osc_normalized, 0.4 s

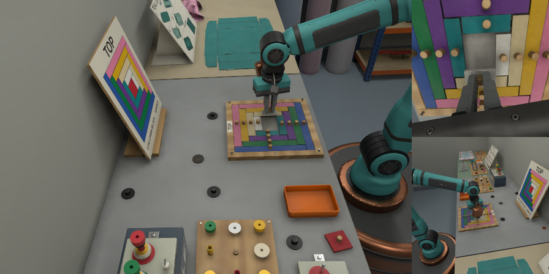R 495 -13 59, 0 0 -100, 98 19 0, 10. Camera 638 907 767, 7 -74 -67, -100 -3 -6

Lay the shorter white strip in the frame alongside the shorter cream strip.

[0.005, -0.020, -0.180, 0.000, 0.000, 0.000, 1.00]
